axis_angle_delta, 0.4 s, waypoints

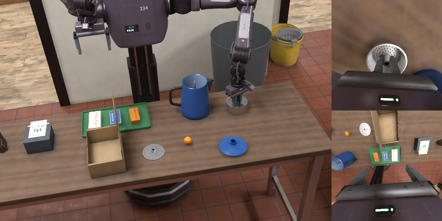R 396 -200 462, 0 0 -100, 0 -100 0, 110. L 364 423 32, 0 0 -100, 41 -91 0, 18. Base. Camera 1896 -62 1310, -77 7 -63, 14 99 -7

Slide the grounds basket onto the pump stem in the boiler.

right position: 0.0 0.0 0.0
left position: 0.1 -0.1 1.5; rotation: -0.45 0.16 -0.88 0.5; gripper: 0.0
base: 0.0 0.0 0.0
